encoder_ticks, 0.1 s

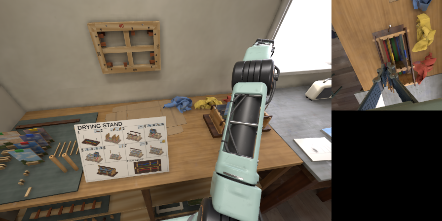R joints 27 55 -21 46 15 79 48, 569 -401 259, 0 -6 -100, 100 0 0, 3. Torso joints 453. Base. Camera 3 123 746, 74 -11 -67, -15 -99 0
2357,2673,1806,2570,2216,2947,2596,3,453,0,0,2048

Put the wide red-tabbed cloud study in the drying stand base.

2350,2665,1806,2591,2215,2935,2597,0,453,0,0,2048
